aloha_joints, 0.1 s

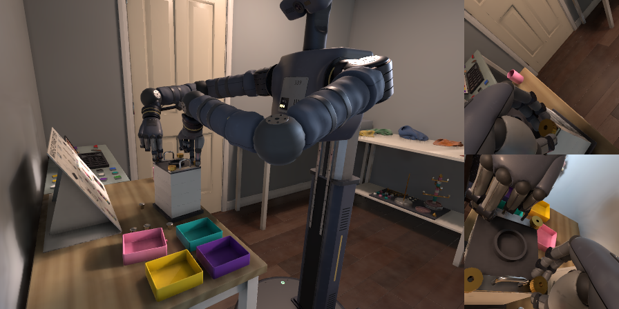R joints 75 56 -83 96 108 -59 -48, 518 -196 189, 0 1 -100, 18 98 0, 16, tips 11 31 124, 24 60 124, 7 64 125, -10 42 56, -22 42 51. L joints 68 16 -78 100 83 -64 -22, 409 -105 190, 0 0 -100, 17 98 0, 15, tips 19 -32 124, 23 -65 125, 5 -59 123, -10 -42 56, -22 -42 51. Torso joints 758. Base. Camera 649 680 437, -41 -87 -26, -91 42 3
[1.190, 0.274, -1.358, 1.746, 1.448, -1.122, -0.376, 0.16, 0.019, -0.032, 0.124, 0.023, -0.065, 0.125, 0.005, -0.059, 0.123, -0.010, -0.042, 0.056, -0.022, -0.042, 0.051, 1.312, 0.972, -1.444, 1.676, 1.891, -1.025, -0.842, 0.17, 0.011, 0.031, 0.124, 0.024, 0.060, 0.124, 0.007, 0.064, 0.125, -0.010, 0.042, 0.056, -0.022, 0.042, 0.051, 0.758, 0.000, 0.000, 0.000]

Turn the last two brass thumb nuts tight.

[1.192, 0.269, -1.357, 1.742, 1.469, -1.131, -0.410, 0.00, 0.016, -0.058, 0.113, 0.022, -0.050, 0.120, 0.006, -0.053, 0.120, -0.011, -0.043, 0.056, -0.021, -0.041, 0.052, 1.316, 0.977, -1.447, 1.690, 1.872, -1.010, -0.804, 0.01, 0.020, 0.056, 0.115, 0.022, 0.051, 0.121, 0.006, 0.052, 0.120, -0.011, 0.042, 0.056, -0.021, 0.042, 0.051, 0.758, 0.000, 0.000, 0.000]
